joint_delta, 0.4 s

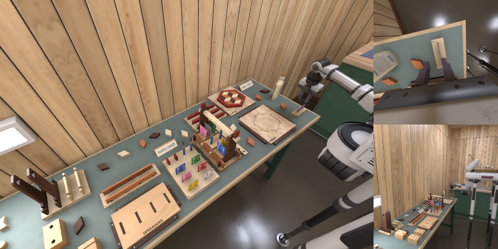R joints 97 88 -84 86 -97 95 77, 575 -484 108, 0 -7 -100, -100 -2 0, 30. Torso joints 674. Base. Camera 258 570 809, 58 -37 -72, -57 -82 -4

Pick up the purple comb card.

R509471487484510493490500 B500500500
